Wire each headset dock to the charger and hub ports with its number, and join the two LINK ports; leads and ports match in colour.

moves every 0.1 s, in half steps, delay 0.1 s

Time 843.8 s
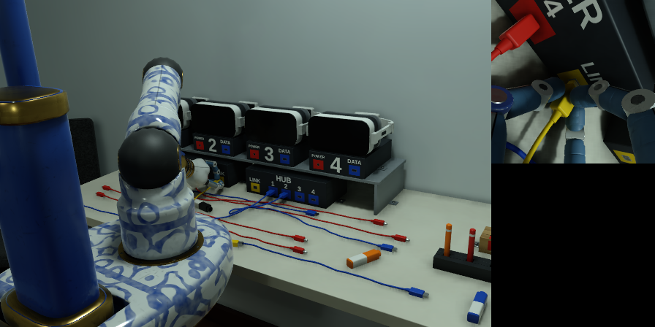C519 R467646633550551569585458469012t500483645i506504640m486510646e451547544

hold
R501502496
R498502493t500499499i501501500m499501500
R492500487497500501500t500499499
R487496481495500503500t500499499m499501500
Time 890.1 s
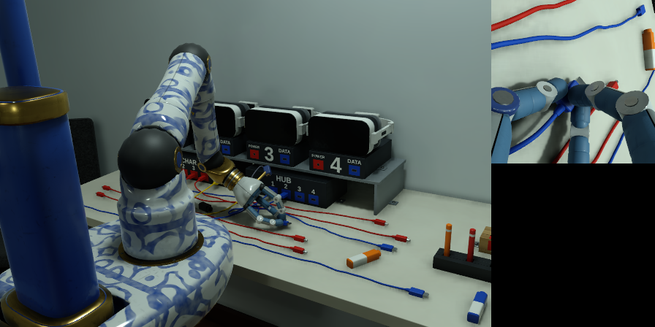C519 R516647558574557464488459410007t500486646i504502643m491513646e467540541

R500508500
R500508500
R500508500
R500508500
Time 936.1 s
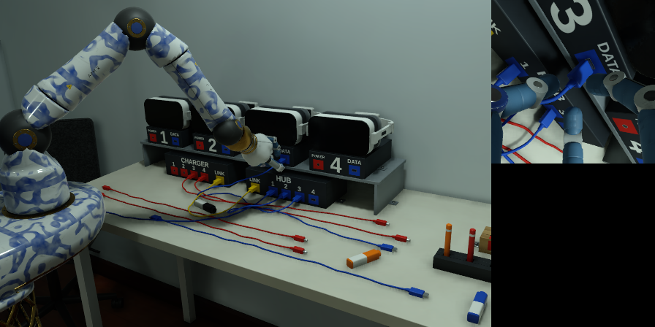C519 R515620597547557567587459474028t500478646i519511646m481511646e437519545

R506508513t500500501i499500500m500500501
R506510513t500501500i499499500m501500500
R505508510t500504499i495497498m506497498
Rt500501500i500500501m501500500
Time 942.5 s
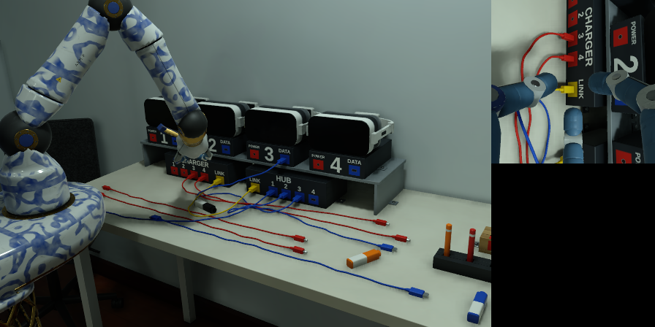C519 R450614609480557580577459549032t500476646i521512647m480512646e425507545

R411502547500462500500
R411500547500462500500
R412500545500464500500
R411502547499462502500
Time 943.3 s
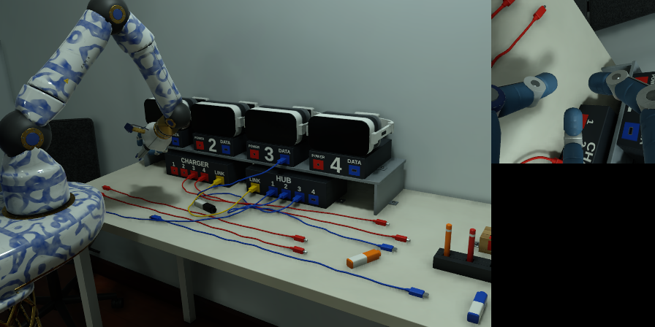C519 R409617629440556557539459582032t500476646i521512647m480512646e420512561

R428550542500464500500
R438566536500464500500
R448576531500464500500
R455578527502466501500
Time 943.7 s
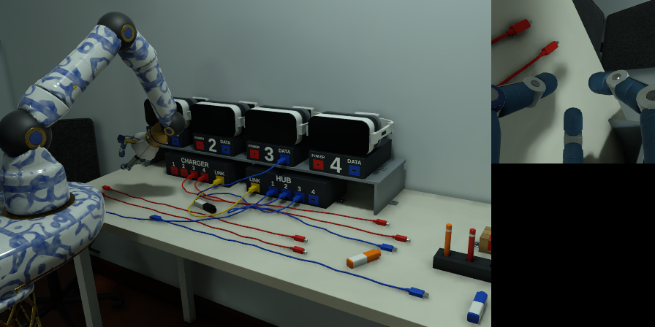C519 R394631637426556537514459590032t500476646i521512647m480512646e420526575

R462570521502476501500
R468558515500484500500
R483532507501492498500
R496510501
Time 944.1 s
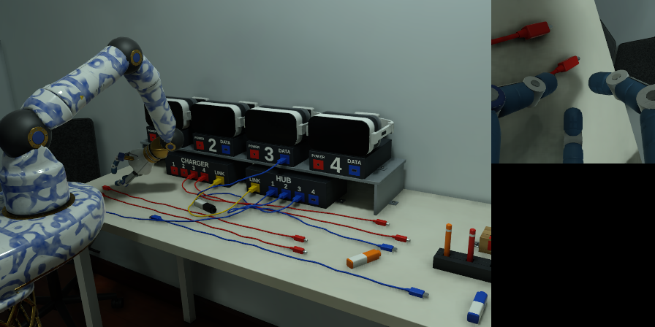C519 R388643640421556527501458591032t500476646i521512647m480512646e419538584

hold
hold
R477500505498504499500i499499499
R455504509498506499500t500501500i499500500
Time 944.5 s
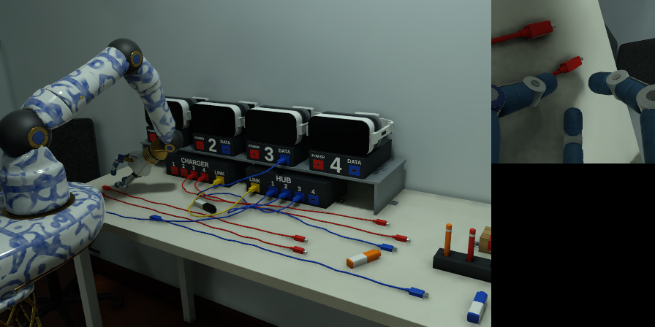C519 R386643640422556528502459591032t500476646i521512647m480512646e419538584

R448508510499506497500
R455510510499506497500
R465514510
R477516505500502500500
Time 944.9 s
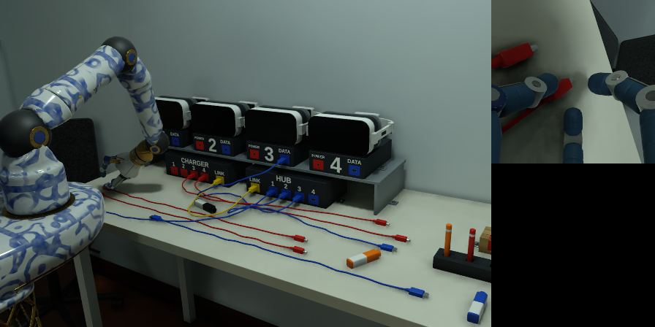C519 R376646643424558530505459591031t500477646i520512647m480512646e415537586

R489512503
hold
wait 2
R502500501
R502504501
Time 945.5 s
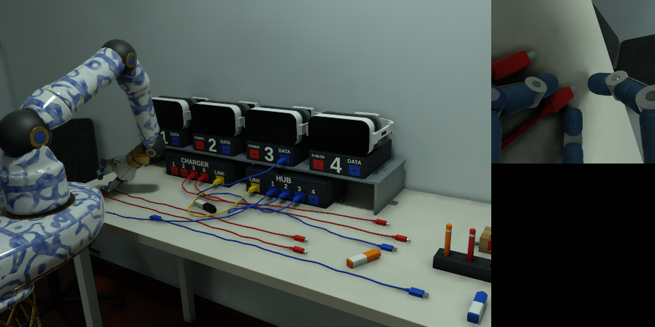C519 R375648643424557530506459591031t500477646i520512647m480512646e415539587

R500508500
R500508500
R500506500
R500498500t500499501
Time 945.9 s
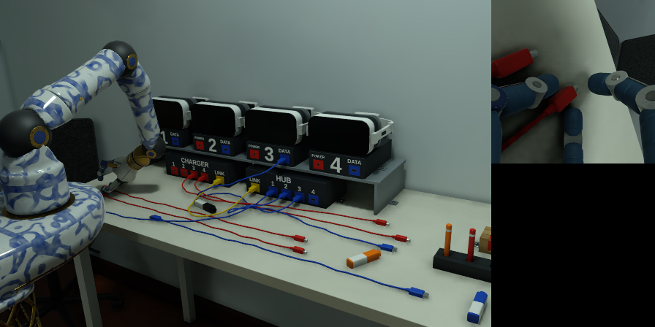C519 R375649643424557530506459591030t500478646i520512647m480512646e415540587

Rt500498501
Rt500498501
R500500500
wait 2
R500504500t500505500i495497500m503498501
R500508500t500511500i491494500m508495501
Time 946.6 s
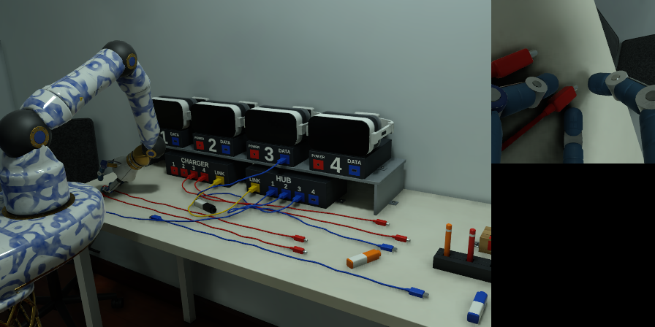C519 R375648643424557530506459591031t500477647i520512647m480512646e415540587

R500510500i491494500m510494500
R500510500t500505498i492495497m507495497
Rt500509495i486492492m513491492
R499506502t500513493i482490488m517488488
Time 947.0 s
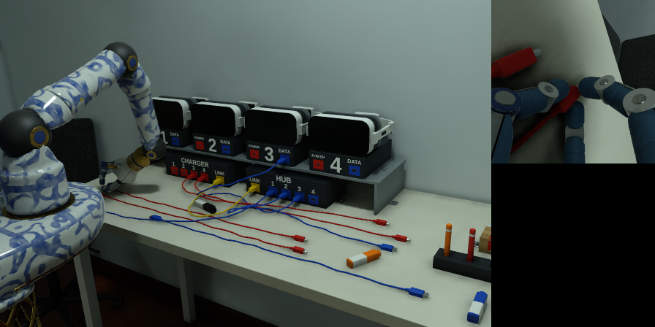C519 R375650643424557530506459591011t500488645i510506646m488509646e415541588

Rt500512494
Ri490495494m515487490
Rm514487490
hold
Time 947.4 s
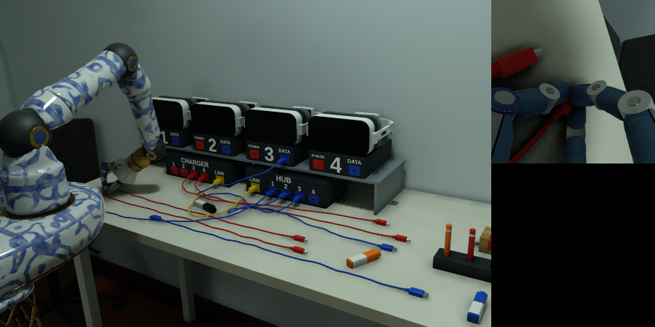C519 R375650643424557530506459591004t500489644i505503642m490509645e415541588

Rm514486490
hold
R500498500
R502476501500504500500
R504452499500508500500
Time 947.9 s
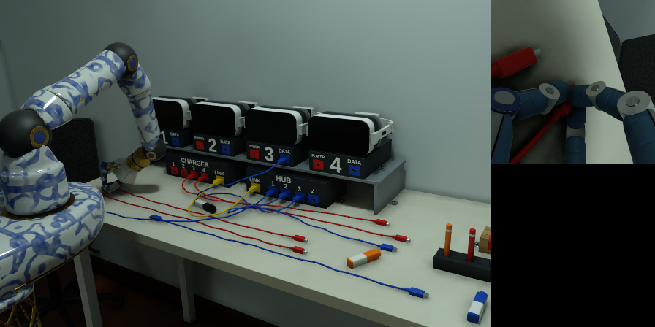C519 R375648643424557531507459591003t500489645i503502642m489509646e415539587

R507448498500520500500t500506497i498499499m509488493
R509460499500530500500
R515470499502534501500
R521474500501536503500m509489493
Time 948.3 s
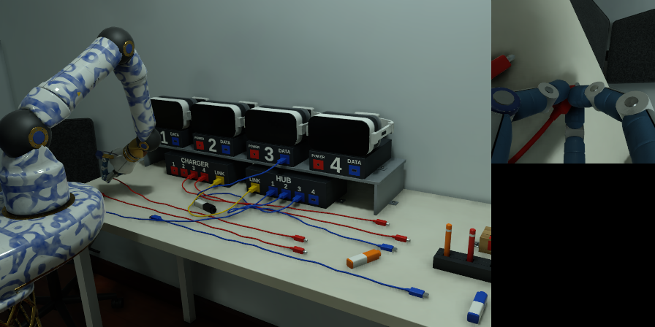C519 R377639643432557546525459588004t500488645i503502642m489508646e416529580

R525480500501536503500
R529486501502536501500
R529490501500534500500
R531492502500534500500i499499499m508488493
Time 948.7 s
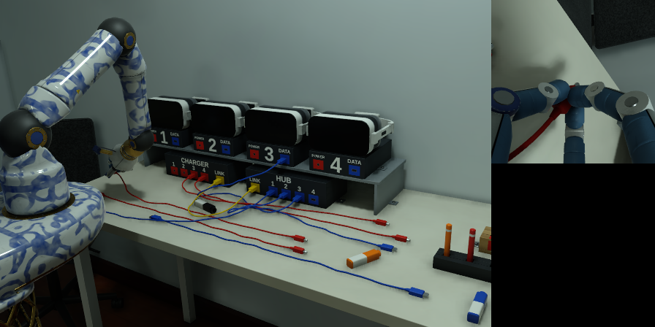C519 R384635644446556563548459577004t500488645i503502642m489508646e419524575

R531494502501536503500
R531496502502536501500
R533496502502536501500
R531498502502536501500t500509496i498498499m509488493
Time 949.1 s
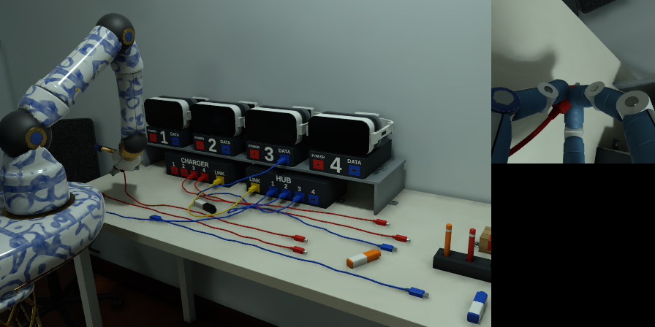C519 R391634645465555576567458561004t500488645i503502641m489508646e418521574

R533500502500538500500i499499500m508488493
R532502504500538500500t499510495i498498498m510487492
R530502504502536501500t499512494i496497497m512486490
R533504502503536499500t499513493i494496495m513485489
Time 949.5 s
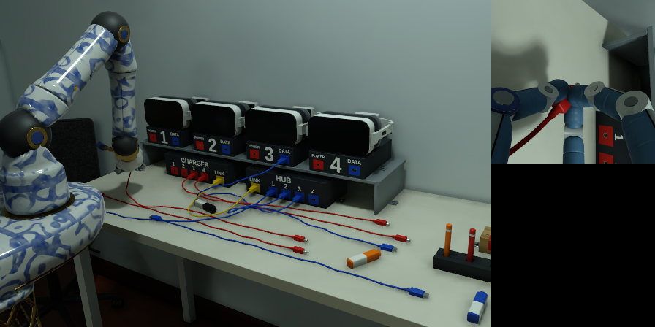C519 R399635646486554583581459541004t500488645i503501641m488507646e415521576

R532504504501538498500t499513493i495496496
R530506504500538500500t499513493i495497497
R530508504502536501500t499513493i496497498
R530510505503536499500
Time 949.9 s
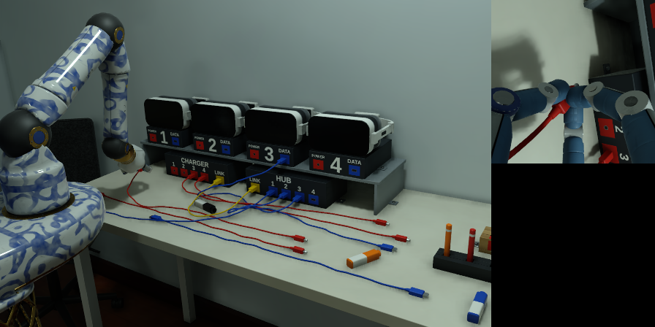C519 R407636647509554584589458517003t500488645i502500641m488507646e410522579

R529512507501538498500
R526512511500538500500
R525514512500538500500
R524516516501536498500
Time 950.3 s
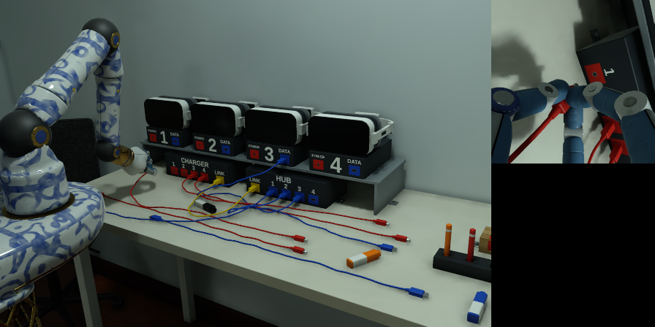C519 R414639648532553578590458491003t500488645i502500641m488507646e405526585

R523516520501536498500t499514492i497498498m514484488
R522520524503534499500
R526526531502520501500
R528528536500508500500
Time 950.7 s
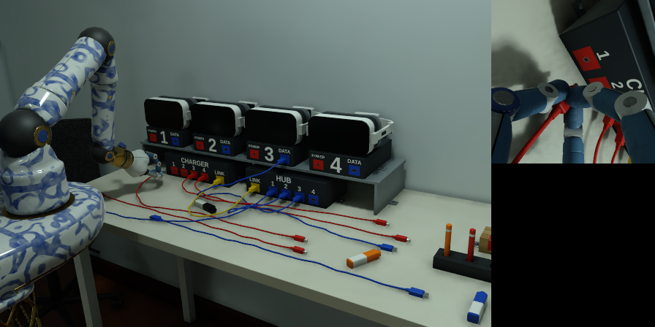C519 R419644654549552570586457471003t500488645i502500641m488507646e401532590

R520516523t499514493i498498499
R506504508
Rt499512494i502500501m511485490
R500500500t499510495i504502502m509488492
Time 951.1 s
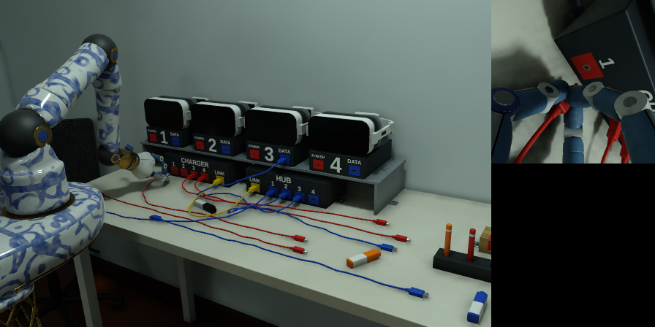C519 R422646657550552569585457471003t500488645i503500641m488507646e402535591

Rt499510494
R503498505500498500500t499510494m510488492
R507496511t499507496i498500498m508491494
R508496513500498500500t499505498i499500500m506492496
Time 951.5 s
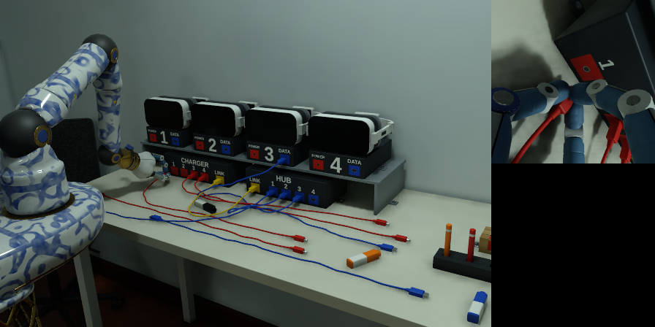C519 R423646658549552570586457471005t500488645i505502643m489508645e402535591

R506496513
R507498511500498500500
R509498511
R507498511500498500500
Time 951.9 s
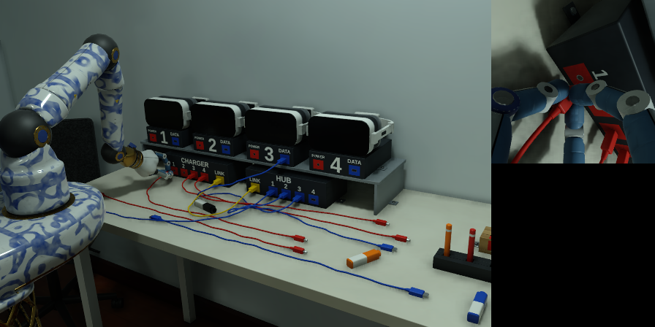C519 R424645661549552570586457472005t500487645i505502643m489508646e403535591

R504498508
R504498506
R504500506
R504500506
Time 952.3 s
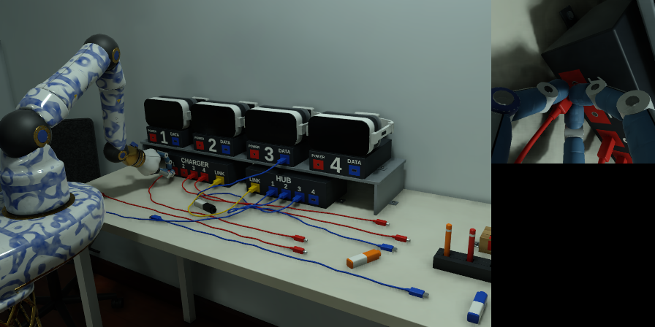C519 R425645662548552570586457473005t500487645i505502643m488508646e403535591

R506500506t499508496i498499498m508491495
R508502507t499509496i496498498m509490494
R508504507t499510495i494497496m511489493
Rt499511495m512488492
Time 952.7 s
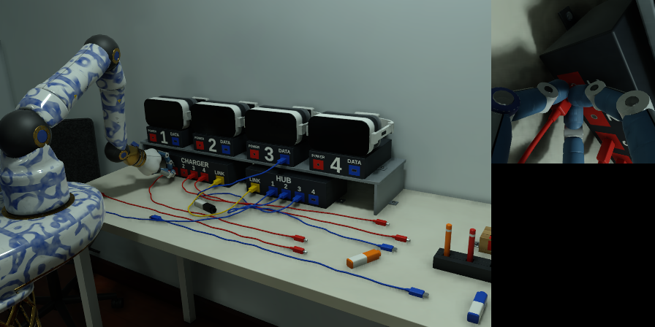C519 R425645663548552570586457473004t500488645i503501641m488507645e403536591

Rt499512494i494497496m513487491
Rt499513493i493496495m514487490
Rt499513493
Rt499513493
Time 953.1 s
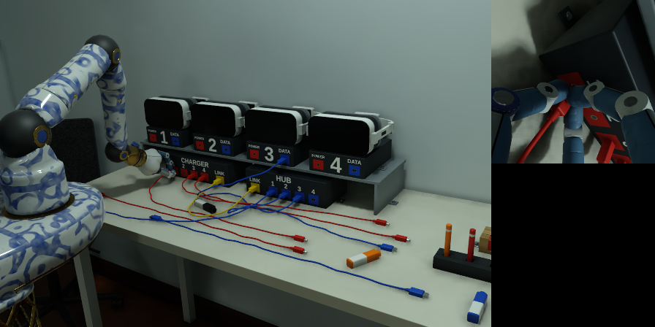C519 R426645663548552571586457473003t500488645i503501641m488507645e403536591

R504502501
R503502499
R499502496
R497502495
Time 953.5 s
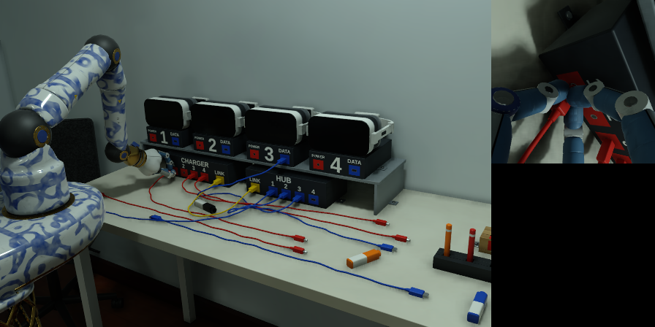C519 R426645662548552571586457473003t500488645i503501641m489507645e403536591

Rt499511495i496497497m511489493
Rt499512494i494496496m512488492
Rt499513493i493496495m513487491
Rt499513493m513487490
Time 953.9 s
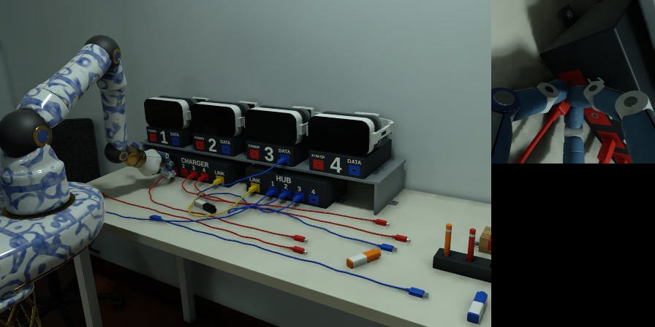C519 R426645662548552571586457473003t500488645i503501641m489507646e403536591

Rt499513493
R502500501
R503500503
R504500506
R506500508
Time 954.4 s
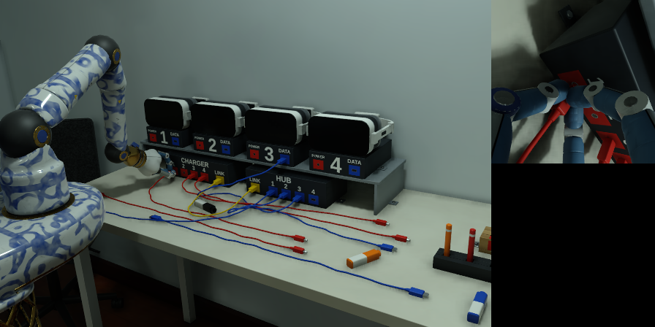C519 R426645662548552571586457473003t500488645i502501641m489507645e403536591

hold
hold
hold
R505504504t499517490i490493492m518485487
Rt499518490i489492491m519484486
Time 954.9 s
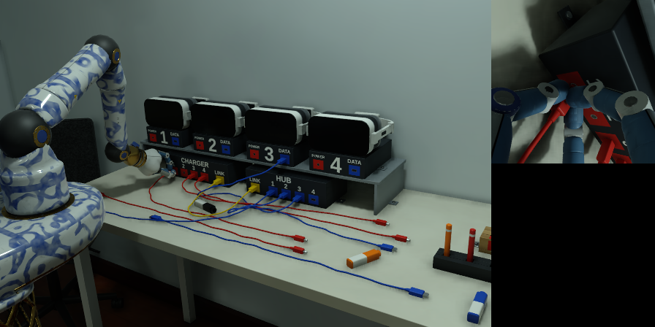C519 R426645663548552571586457473003t500488645i502501640m489507645e403536591

R505504504t499518490
R506504506t499518490
R510504509t499518489
R513502513
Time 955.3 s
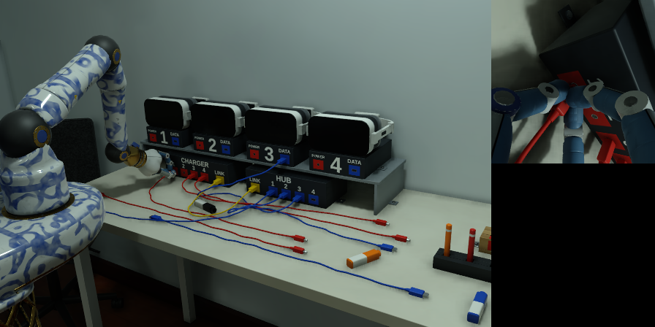C519 R426646663548552571586457473002t500488645i502500640m489507645e404536591

hold
R511504512
Rt499518490
Rt499518490
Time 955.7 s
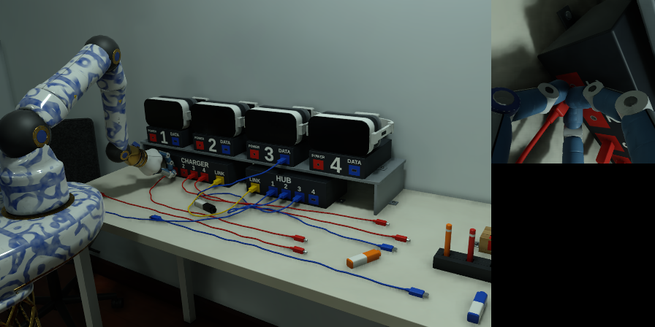C519 R426645663548552571586457473002t500488645i502500640m488506645e404536591

Rt499518490
R511504510t499518490
R512506508t499518490i490492493
R511506510t499518490
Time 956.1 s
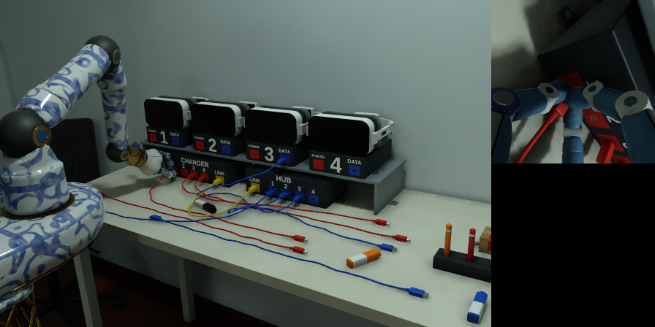C519 R426645663548552571586457473002t500488645i502500640m488506645e404536591

R511506512t499518490m519485486
Rt500517490i488494491m522488484
R508504513
R511504512
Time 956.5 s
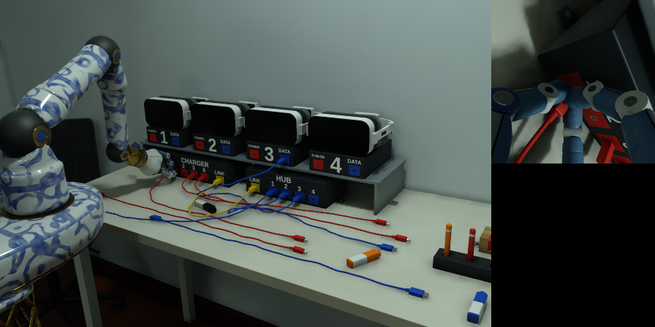C519 R426646663548552571586457473002t500488645i502500640m489507645e404536591

R511504510
R509504505
R506504502t500513493i491495494m517490489
Rt500504498i497498498m506496497
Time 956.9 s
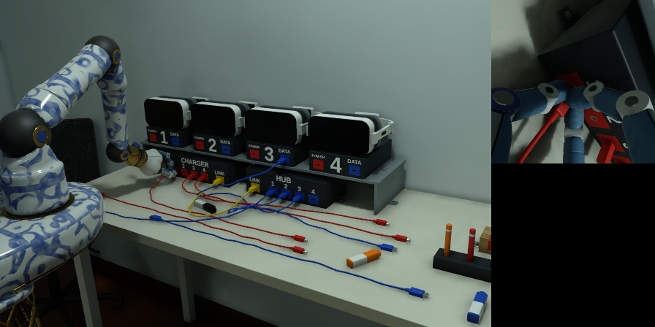C519 R426646663548552571586457473002t500488645i502501640m489507645e404536591

R505502504t500499500i500500499m499500500
Rt500499500i501500500m499500500
R505502504t500498500i502501500m498500500
Rm498500500
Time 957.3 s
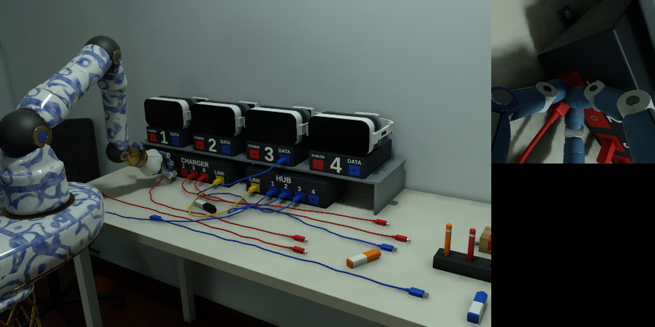C519 R426646663548552571586457473005t500486645i503501639m488508645e404536591

hold
Ri501501501
Rt500500499i501501500m500500499
R499500497
R496500492t500498499i502501500m499501500
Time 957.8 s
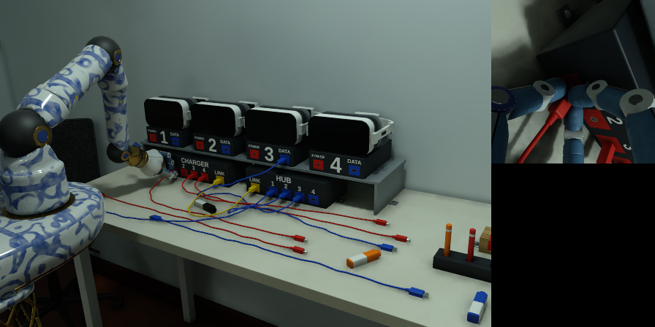C519 R427646663548552571586457473009t500484645i505502640m486508645e404536591

R492498487499500502500t500494500i508505503m496502501
R487498481497502503500t500493501i511507505m495503501
R484498478495502503500t500495502i511507506m496502502
R482496477495502503500i508505504m497501501
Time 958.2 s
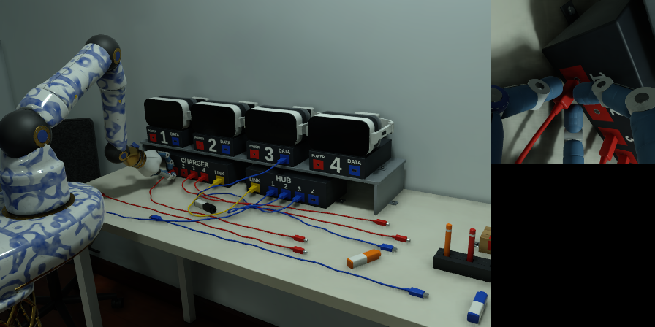C519 R425646660548554569587458473021t500479645i512507643m483510645e403534590

R482496477495502503500
R483498480497502503500i503502501
R491500489
R497500495
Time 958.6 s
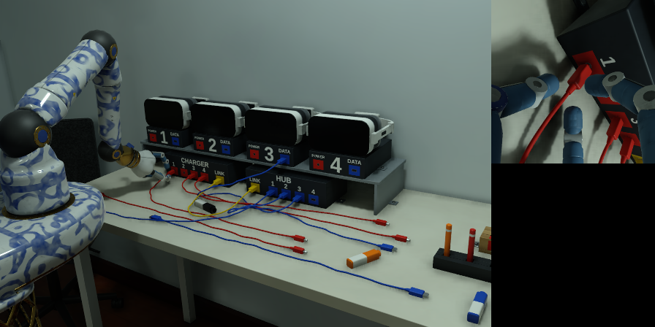C519 R421645655548557567587459473028t500477646i518510646m481511646e402532590

hold
hold
R505500504497500501500t500502500i498499500m502499500
R508502507t500505500i496498500m504498500
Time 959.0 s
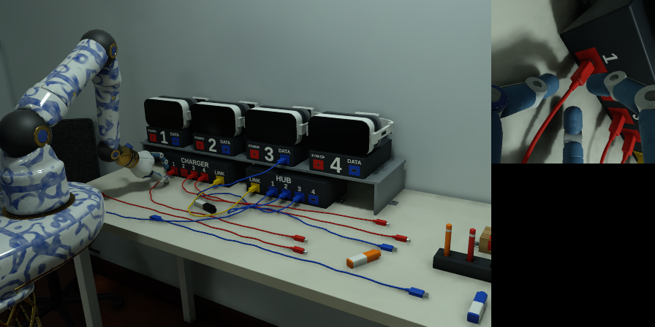C519 R421646655548557567587459473029t500477646i519511646m481511646e402532589

hold
R502502501t500505500i496498500m504498500
Rt500505500i496498500m504498500
Rt500505500i496498500m504498500
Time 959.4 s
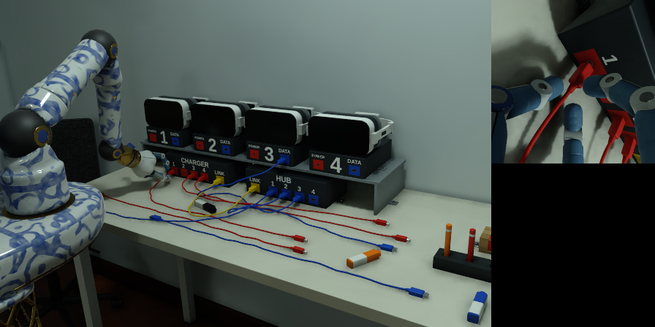C519 R422646656547558567587459473019t500483646i515509646m485509646e402532590

Rt500505500i496498500m504498500
Rt500505500i496498500m504498500
Rt500505500i496498500m504497500
Rt500505500i496497500m504497500
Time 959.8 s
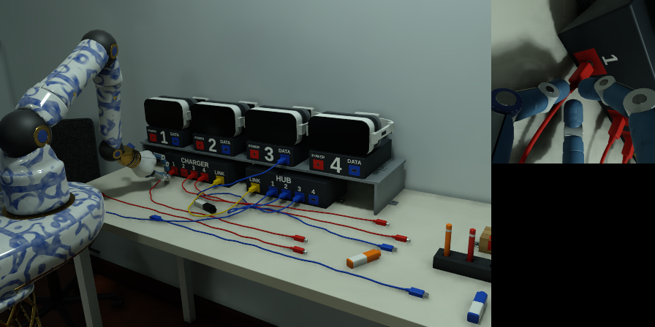C519 R422646656547558567587459473008t500489647i511506647m489506647e402532590

Rt500505500i496497500m504497500
Rt500505500i496497500m505497500
Rt500506500i495497500m505497500
Rt500507499i495497500m506496499
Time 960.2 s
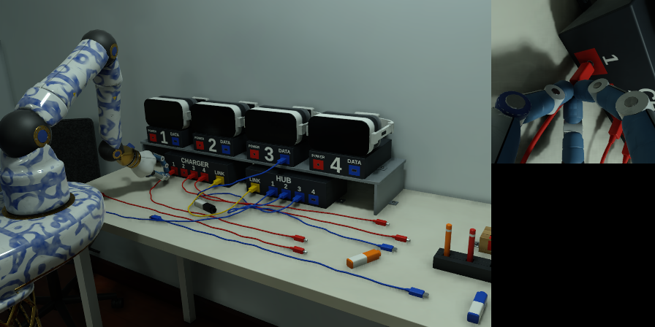C519 R422646656547558567587459473001t500492648i507504647m492505648e402532590

Rt500508498i494497499m508496498
Rt500506497i496497498m506497497
Rt500511495i490494494m511493494
R503498503t500512494i489493493m513493492
R506498508
